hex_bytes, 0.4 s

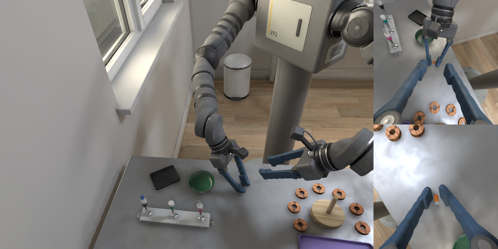R 117 765 522, 40 87 -29, -60 0 -80, 16. L 179 613 475, -58 69 43, 60 0 80, 38. Camera 1583, -6 67 74, 100 9 0

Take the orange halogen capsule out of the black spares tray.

86B8066CB7D983482EB1F7FF7FE837800800800B13
